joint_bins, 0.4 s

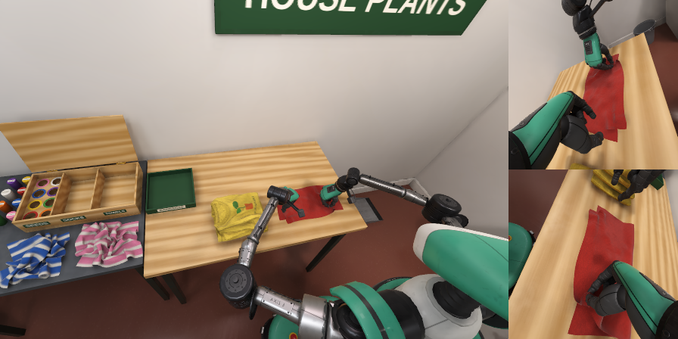R joints 80 32 -82 83 80 -71 -19, 527 -89 22, -13 -34 -93, 35 86 -37, 0, tips 15 39 123, 17 53 125, 7 45 63, -10 43 56, -22 42 51. L joints 70 55 -67 101 86 -57 -20, 525 149 88, 1 1 -100, -51 86 0, 16, tips 15 -25 124, 15 -69 126, 7 -44 74, -10 -40 66, -21 -39 59. Torso joints 234. Base. Camera 73 516 971, 60 -24 -76, -26 -96 10

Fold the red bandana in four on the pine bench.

128 128 128 128 128 128 128 0 128 128 128 128 128 128 128 128 128 128 128 128 128 128 128 123 123 127 124 138 126 102 45 128 128 128 128 128 128 128 128 128 128 128 128 128 128 128 128 128 128 128
